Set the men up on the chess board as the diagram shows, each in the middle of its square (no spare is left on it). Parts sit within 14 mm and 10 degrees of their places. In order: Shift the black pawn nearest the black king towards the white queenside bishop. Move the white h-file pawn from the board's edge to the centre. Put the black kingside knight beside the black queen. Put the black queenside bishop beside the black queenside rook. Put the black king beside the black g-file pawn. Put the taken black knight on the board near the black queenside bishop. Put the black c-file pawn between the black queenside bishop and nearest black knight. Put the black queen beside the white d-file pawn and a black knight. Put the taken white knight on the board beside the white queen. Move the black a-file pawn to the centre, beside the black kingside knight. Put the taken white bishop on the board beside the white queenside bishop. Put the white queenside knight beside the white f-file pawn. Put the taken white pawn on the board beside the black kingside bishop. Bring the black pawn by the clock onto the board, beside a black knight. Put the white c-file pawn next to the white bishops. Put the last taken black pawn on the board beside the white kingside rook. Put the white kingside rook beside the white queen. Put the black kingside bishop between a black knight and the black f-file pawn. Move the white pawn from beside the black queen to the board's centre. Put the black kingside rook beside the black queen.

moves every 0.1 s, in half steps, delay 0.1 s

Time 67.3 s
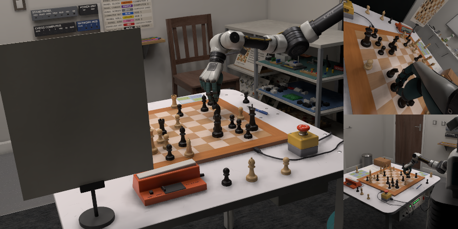C520 R530627648500600500447500415008t515534624i524555625m506559625r490543556l478542551e619585687

R482530495501516502500
R492528497501508502500
R497520499500504500500
R500512500
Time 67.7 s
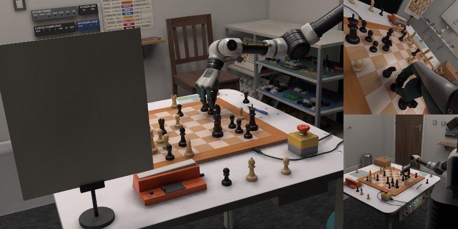C520 R526633647501600500438500422008t515534624i524555625m506559625r490543556l478542551e618587680

hold
R502506499501500502500
R502504499
hold
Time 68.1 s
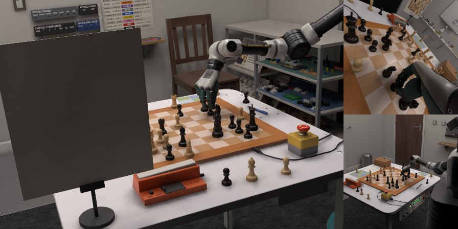C520 R526634647500600500438500422008t515534624i524555625m506558625r490543556l478542551e618587680

hold
R503506501t500509497i499496499m500496498
Rt500503499i500499499m500499499
Rt500499500i500501500m500501500
